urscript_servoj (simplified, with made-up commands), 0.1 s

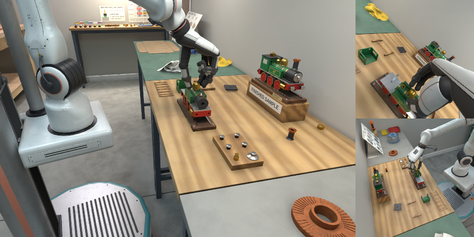R joints 34 -13 126 21 48 -70, 486 -165 983, 1 0 -100, 100 6 1, 33, tips 22 39 177, 34 94 179, 8 94 178, -14 57 94, -31 55 84. Torso joints 422. Base. Camera 89 -829 1260, 39 79 -48, 90 -44 1
servoj([0.5859, -0.2296, 2.1963, 0.3703, 0.8321, -1.2248])
rq_move(193)
set_thumb([0.022, 0.039, 0.177])
set_index([0.034, 0.094, 0.179])
set_middle([0.008, 0.094, 0.178])
set_ring([-0.014, 0.057, 0.094])
set_little([-0.031, 0.055, 0.084])
set_torso([0.422])
set_base([0.000, 0.000, 0.0000])

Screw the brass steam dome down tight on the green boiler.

servoj([0.6356, -0.1577, 2.1306, 0.4184, 1.0019, -1.5599])
set_thumb([0.022, 0.040, 0.177])
set_little([-0.030, 0.055, 0.084])
